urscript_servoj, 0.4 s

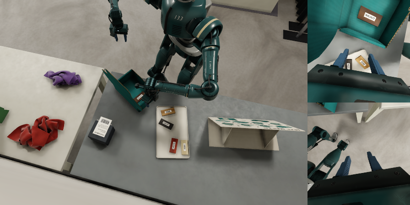R joints 48 63 -49 133 79 -104 17, 330 -248 182, 0 0 -100, 71 -70 0, 50. L joints 78 49 -90 104 80 -83 -23, 450 218 121, 0 -1 -100, -98 -21 0, 60. Torso joints 420. Base. Camera 776 662 1289, -26 -33 -91, -77 64 -1
servoj([0.8464, 1.0950, -0.8557, 2.3180, 1.3717, -1.8084, 0.2883]) # right
rq_move(139) # right
servoj([1.3540, 0.8610, -1.5633, 1.8065, 1.3991, -1.4420, -0.4033]) # left
rq_move(116) # left
set_torso([0.420])
set_base([0.000, 0.000, 0.0000])

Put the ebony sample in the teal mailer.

servoj([0.8452, 1.0950, -0.8569, 2.3174, 1.3693, -1.8076, 0.2876]) # right
servoj([1.3068, 1.1070, -1.5890, 1.7469, 1.4144, -1.3314, -0.5788]) # left
rq_move(117) # left
set_base([0.000, 0.000, -0.0004])
